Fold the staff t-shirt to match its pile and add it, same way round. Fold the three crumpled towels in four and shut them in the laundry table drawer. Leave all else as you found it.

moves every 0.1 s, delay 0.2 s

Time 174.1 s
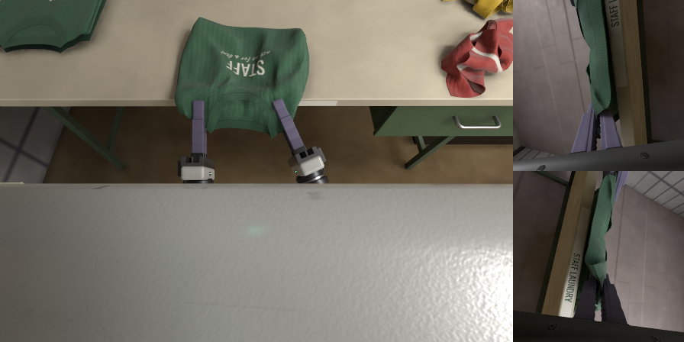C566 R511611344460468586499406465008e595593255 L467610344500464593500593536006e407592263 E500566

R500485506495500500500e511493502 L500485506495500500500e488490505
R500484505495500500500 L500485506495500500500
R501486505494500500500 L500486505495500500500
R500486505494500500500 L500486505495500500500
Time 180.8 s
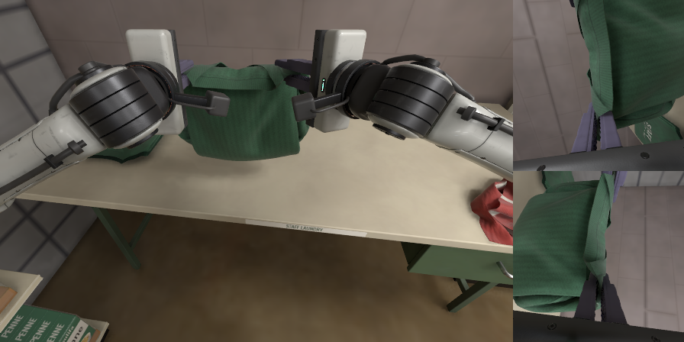C542 R511541369460519590501402521008e605553284 L467541369501521598499598479006e400558288 E500542

B500500561
B500500551
B500500539
L501500500 B500500524
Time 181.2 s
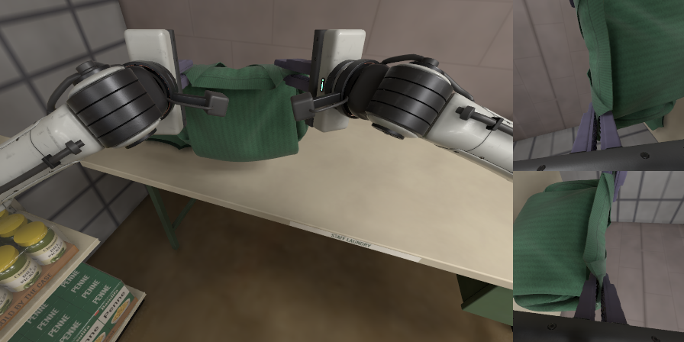C542 R511541369460519590501402521008e603553286 L467541369501521598499598479006e399558286 E500542

R502500500 L502500500 B501500509
R503500500 L503500500 B506500500
B516500499
B528500500
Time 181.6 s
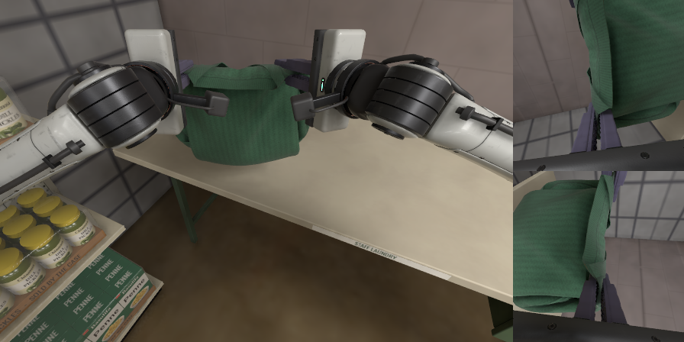C542 R511541369460519590501402521008e605553284 L468541369501521598499598479006e401558289 E500542

B538500500
B547500500
B554500500
B559500500
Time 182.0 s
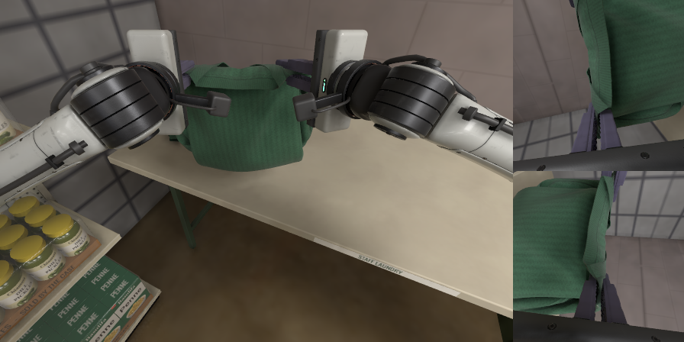C542 R511541369460519590501402521008e605553287 L468541369501521598499598479006e400558291 E500542

B563500500
B565500500
B565500500
B563500500
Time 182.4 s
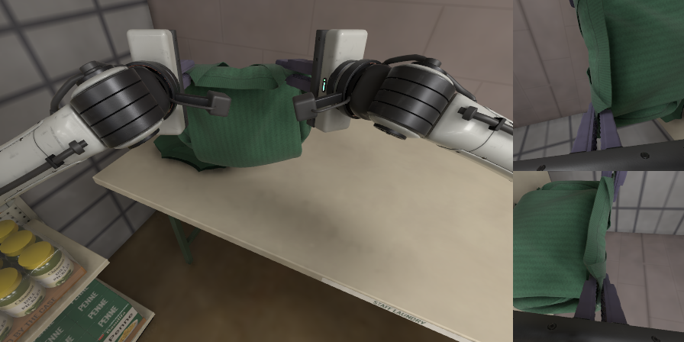C542 R511541369460519590501402521008e605553287 L468541369501521598499598479006e400558292 E500542

R500499499 B560500500
B554500500
B547500500
B538500500
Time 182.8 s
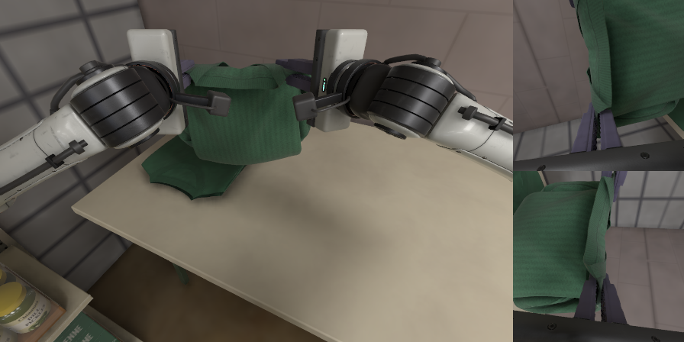C542 R511541369460519590501402521008e605553286 L468541369501521598499598479006e400558291 E500542

B528500500
B518500500
B508500500
hold
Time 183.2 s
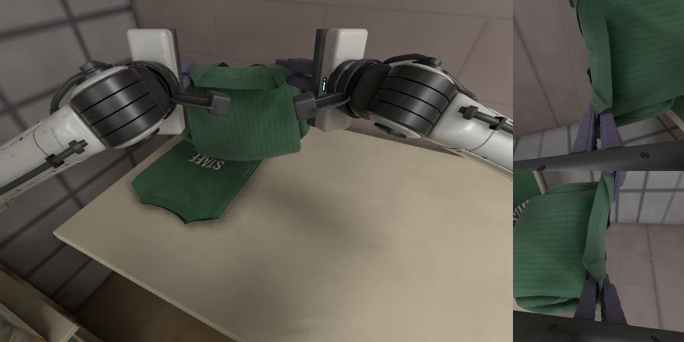C542 R511541369460519589501402521008e605553284 L468541369501521598499598479006e400558288 E500542

hold
hold
hold
hold
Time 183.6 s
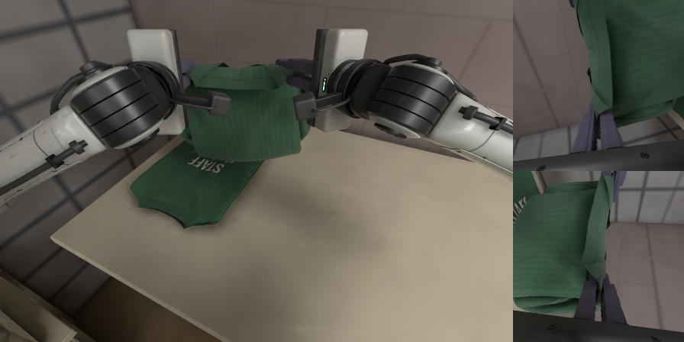C542 R511541369460519590501402521008e605553284 L468541369501521598499598479006e400558288 E500542

hold
hold
hold
hold
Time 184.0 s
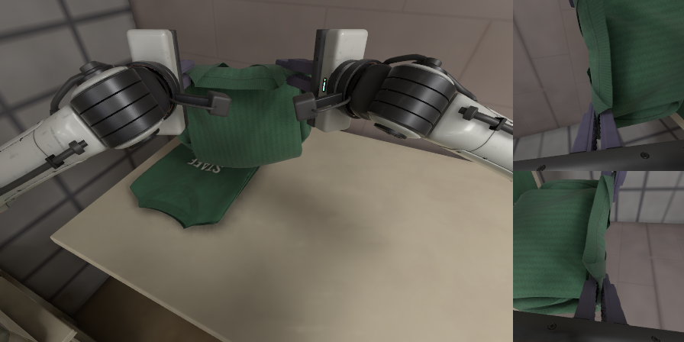C542 R511541369460519590501402521008e605553284 L468541369501521598499598479006e400558288 E500542

hold
hold
hold
hold
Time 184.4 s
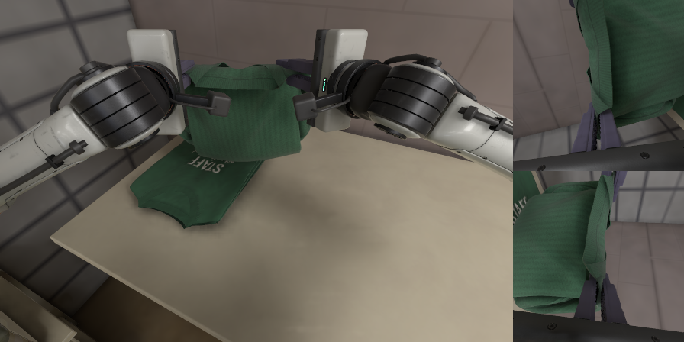C542 R511541369460519590501402521008e605553284 L468541369501521598499598479006e400558288 E500542

hold
hold
hold
hold
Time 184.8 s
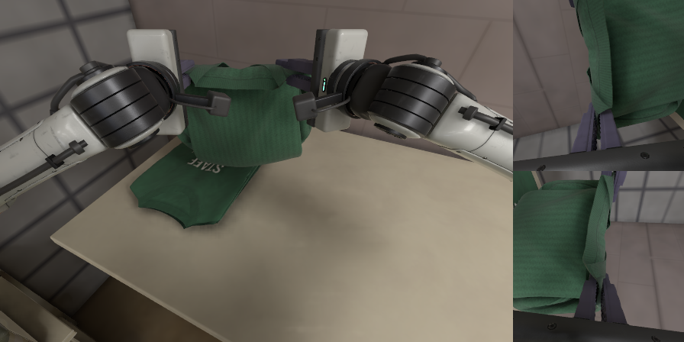C542 R511541369460519590501402521008e605553284 L468541369501521598499598479006e400558288 E500542

hold
hold
hold
hold
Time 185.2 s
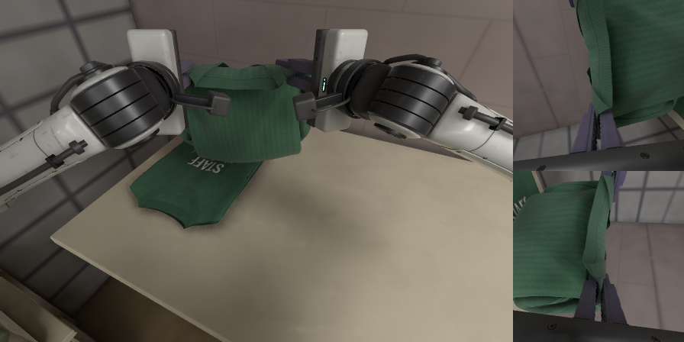C542 R511541369460519590501402521008e605553284 L468541369501521598499598479006e400558288 E500542

hold
hold
R497501506500502500500 L498501509500502500500
R494502512500504500500 L496502517500504500500
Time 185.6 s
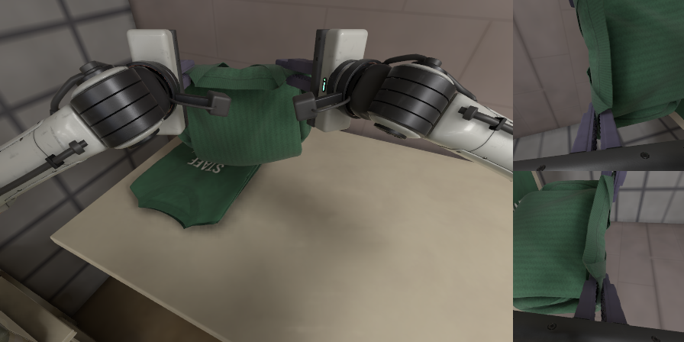C542 R511541369460519590501402521008e605553284 L468541369501521598499598479006e400558288 E500542

R493502514500504500500 L494503521500504500500
R494501514500504500500 L494502521500505500500
R494502513500505500500 L495501520500505500500
R493502513500505500500 L495502519500504499500
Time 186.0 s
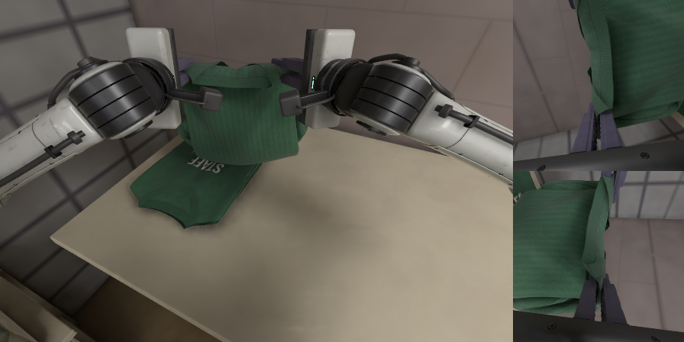C542 R509542374464519591502402521008e599554287 L466542377506521598498598479006e397558286 E500542

R493502514500505500500 L495502520500504500500
R494502514500504500500 L495502520500505500500
R494502514500504500500 L495502520500505500500
R493502513500505500500 L495502520500505500500
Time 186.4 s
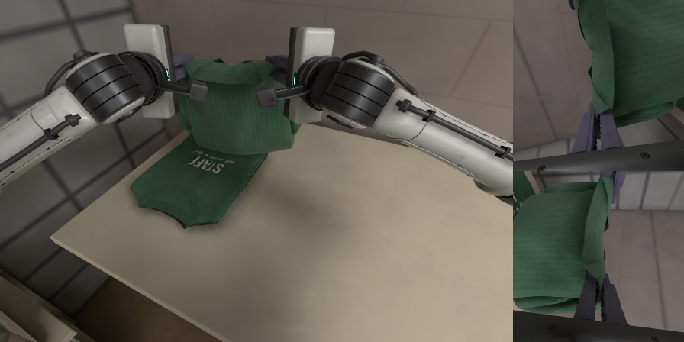C542 R506543380471519594503402521008e591555291 L464543386512521597497598479006e395558285 E500542

R493502513500505500500 L495501520500504500500
R494502513500504499500 L495502519500504500500
R494502514500504500500 L496502519500505500500
R494502514500504500500 L495502520500505500500
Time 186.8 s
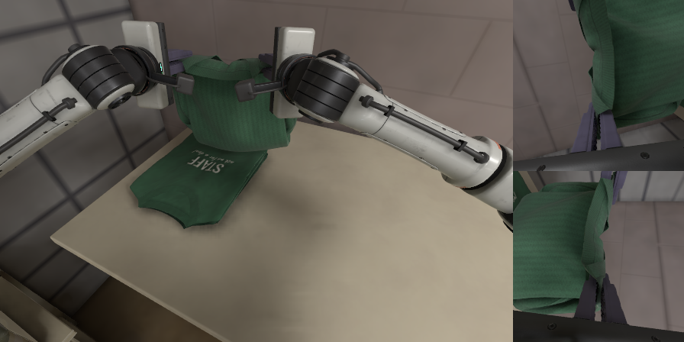C542 R503544386478519596504402521008e583554295 L462544395519521596496598480006e395556285 E500542

R493502513500505500500 L495502520500504500500
R493502513500505500500 L495503520500504500500
R494502513500504500500 L495502519500505500500
R494502513500504500500 L495502519500505500500
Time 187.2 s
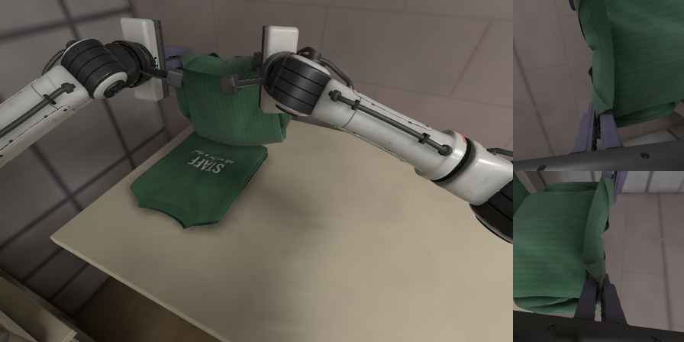C542 R500545393484519597506402520008e575554297 L460545404526521594494598480006e396554286 E500542

R494502513500505500500 L496502520500504500500
R493502513500505500500 L495502520500504500500
R494502513500504500500 L495502519499505500500
R494502513500504500500 L495502519500505500500
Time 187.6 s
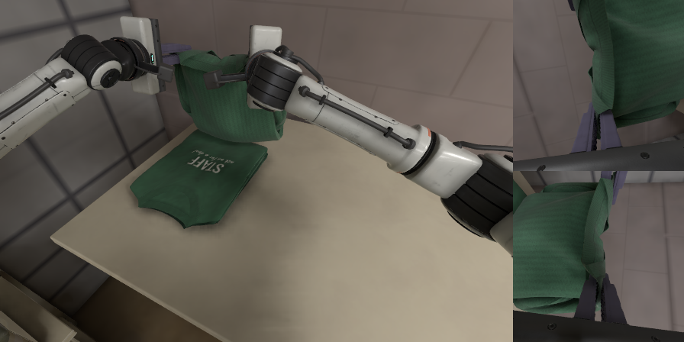C542 R498546399491520598507402520008e566553299 L458546413532521592493598480006e398550289 E500542

R493502513501504500500 L495502520500504500500
R493502513500504500500 L494502520500504500500
R494502513500505500500 L495501520500504500500
R494501512500504500500 L495501518500504500500
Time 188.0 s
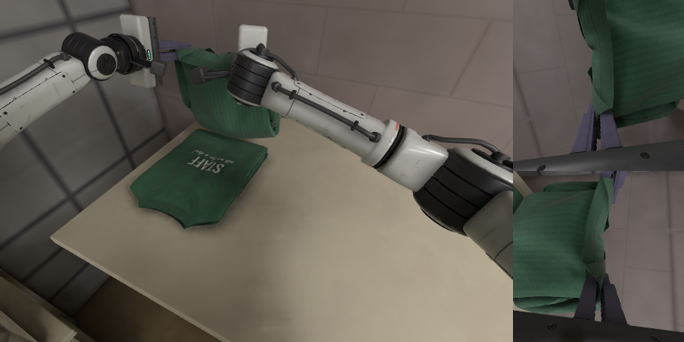C542 R495547405497519598508402519008e557551299 L455547422538521590491598481006e403545293 E500542

R496501507500502500500 L498501511500503500500
hold
hold
hold
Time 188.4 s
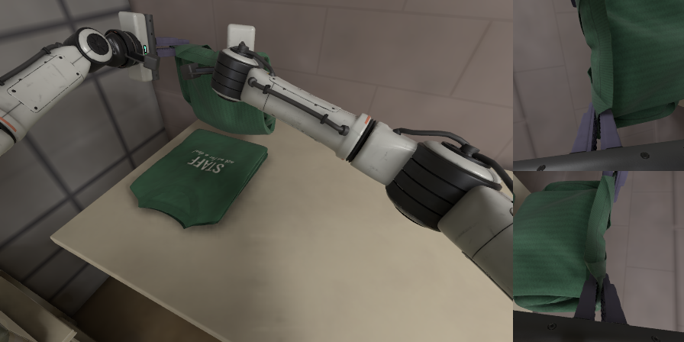C542 R493548409502519598509402519008e551549299 L454548428543521588491598481006e411545296 E500542

hold
hold
L500500499
R500500499
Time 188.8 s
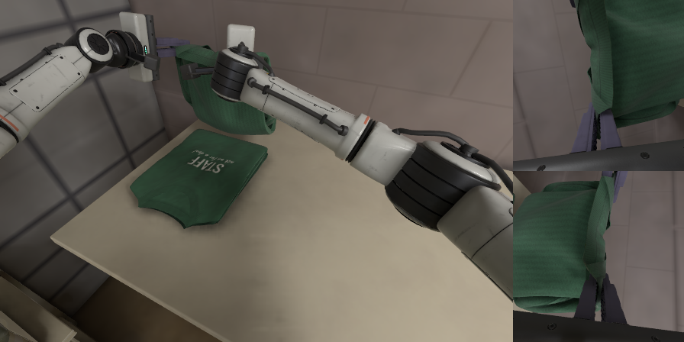C542 R493548409502519598509402519008e551549299 L454548428543521588491598481006e410545296 E500542

L500500499
hold
hold
hold
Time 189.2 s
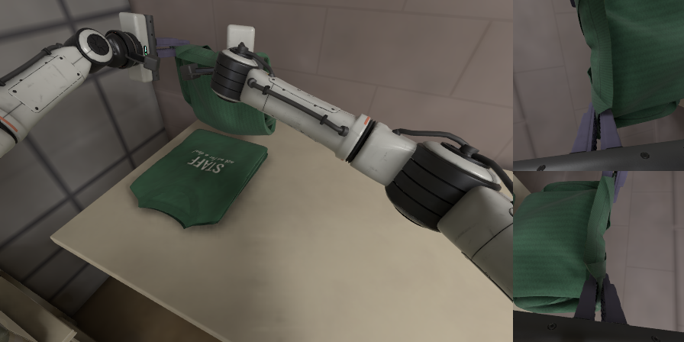C542 R493548409502519598509402519008e551550299 L454548428543521588491598481006e410545296 E500542

hold
hold
hold
hold
hold
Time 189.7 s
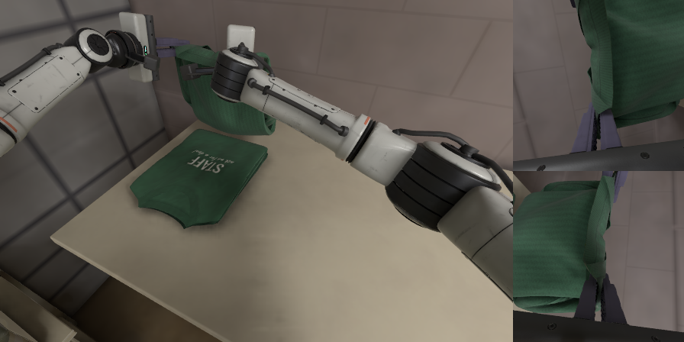C542 R493548409502519598509402519008e551550299 L454548428543521588491598481006e410545296 E500542

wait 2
Le504507501
Le508514501
Le509514501
Le509512500
Le511512501
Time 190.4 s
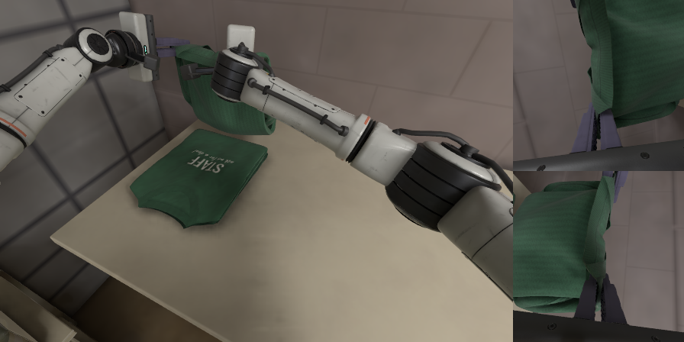C542 R493548409502519598509402519008e551550299 L454547428543521588491598481006e413550296 E500542

Le512511502
Le512510501
Le513509502
Le514508502
